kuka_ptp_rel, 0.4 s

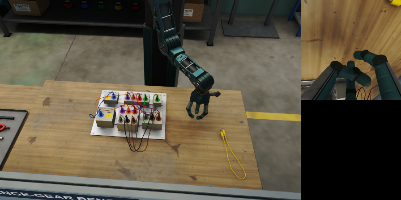R joints -52 21 73 17 -108 52, 339 326 893, 31 2 -95, 95 6 31, 24, tips 0 29 107, 14 8 152, -14 8 152. Torso joints 825. Base. Camera 1074 356 1866, -59 -22 -77, -35 94 0

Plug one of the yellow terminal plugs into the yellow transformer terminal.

PTP_REL {A1 -0.64, A2 -0.53, A3 1.01, A4 -0.02, A5 -0.11, A6 0.73}
GRIP(24.4)
SET_base({forward 71.0, left 6.9, turn_left 11.69})
